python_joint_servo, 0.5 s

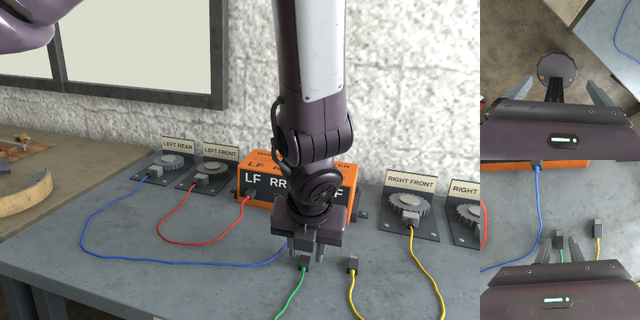R joints 12 122 -80 110 0 0 124, 250 -631 855, 36 -21 -91, -51 -86 -1, 34. L joints 137 12 -106 124 -58 35 -155, 308 -16 1062, 0 0 -100, 0 -100 0, 110. Torso joints 727. Base. Camera -225 -390 1242, 90 -22 -38, -24 -97 1
right.servo_j([0.214, 2.134, -1.401, 1.912, 0.003, 0.003, 2.160])
right.gripper.move(0.034)
left.servo_j([2.398, 0.208, -1.847, 2.156, -1.015, 0.618, -2.701])
left.gripper.move(0.110)
torso.move(0.727)
base.move(0.000, 0.000, 0.000)

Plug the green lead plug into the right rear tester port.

right.servo_j([0.209, 2.081, -1.418, 1.883, 0.027, -0.025, 2.137])
right.gripper.move(0.000)
left.servo_j([2.398, 0.209, -1.848, 2.157, -1.015, 0.618, -2.701])
